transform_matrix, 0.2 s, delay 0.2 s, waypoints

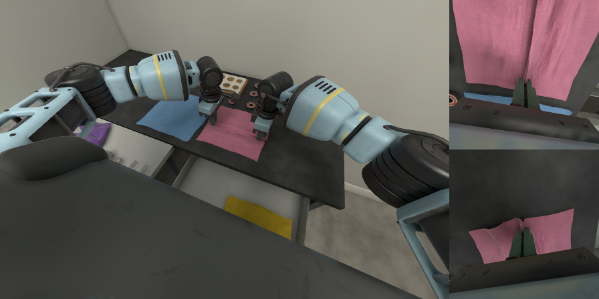R 571 41 799, -1 0 -100, -100 2 1, 3. L 574 238 797, 0 0 -100, -100 3 0, 3. Base. Head 23 57. Camera 193 27 1257, 50 21 -84, 39 -92 0
right matrix: -0.022 -1.000 -0.008 0.571 -1.000 0.022 -0.003 0.041 0.003 0.008 -1.000 0.799; gripper: 0.003
left matrix: -0.032 -0.999 0.000 0.574 -0.999 0.032 -0.004 0.238 0.004 -0.001 -1.000 0.797; gripper: 0.003
base: 0.000 0.000 0.000
head: 0.400 0.999

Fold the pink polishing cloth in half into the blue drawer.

right matrix: -0.025 -1.000 -0.007 0.572 -1.000 0.025 -0.005 0.040 0.005 0.007 -1.000 0.824; gripper: 0.001
left matrix: -0.035 -0.999 -0.001 0.570 -0.999 0.035 -0.007 0.238 0.007 0.000 -1.000 0.822; gripper: 0.001
head: 0.406 0.997
